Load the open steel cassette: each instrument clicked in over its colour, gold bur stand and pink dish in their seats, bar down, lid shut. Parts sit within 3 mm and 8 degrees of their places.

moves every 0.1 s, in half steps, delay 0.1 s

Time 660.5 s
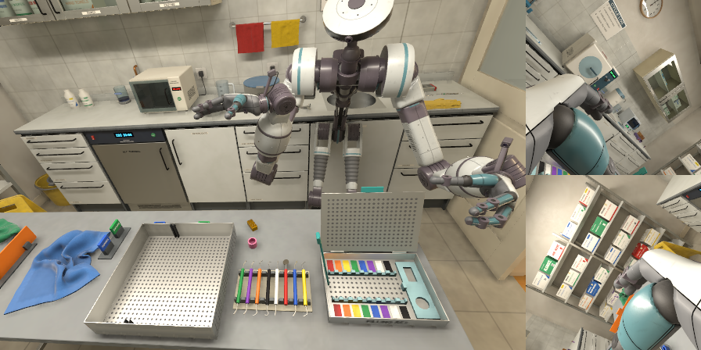C537 R454575440441498419419508558119t521486652i530630654m506630655e488681503 L606608364400500500500512599119t521513652i530370654m506370654e682684478

hold
R500494500e527504490 L500494500
R502482501e579506473 L500482500e515478501
R502466501e617496462 L502466501e524460500
R504454502497500501500e626478462 L504452500497500501500e524446500
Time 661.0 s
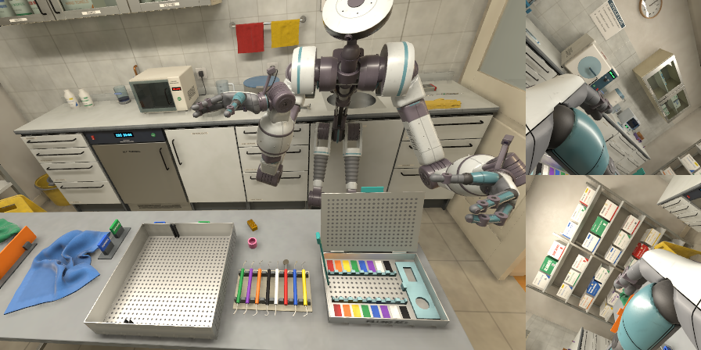C537 R454572440442499419419508558119t521486652i530630654m506630655e495682500 L605606364400500500500512599119t521513652i530370654m506370654e683683478

R503444504e622460460 L502442501e521440499
R500442504e609450465 L499440502e517440497
R498448504e589448480 L499446502e511442501
R499456502497502501500e573450495 L499454502e508446506
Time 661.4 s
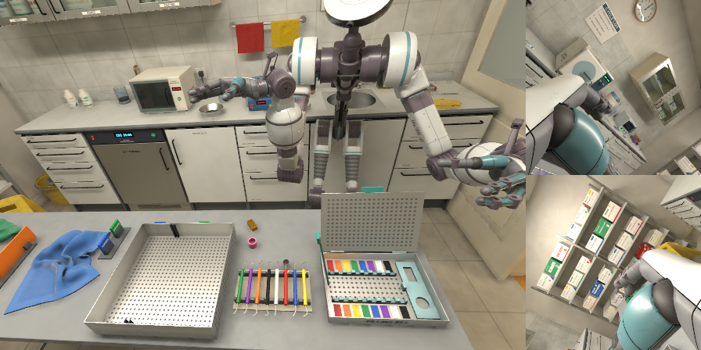C537 R455560441442498419419509558119t521486652i530630654m506630655e519674491 L606593364400499500500513599119t521513652i530370654m506370654e687671477

R500456500e567448498 L499454502e506446505
R502454501e567444498 L500452500498500499500e505446504
R501454503e566442500 L500454500e504444506
R502456501e568438501 L500456500e505444509
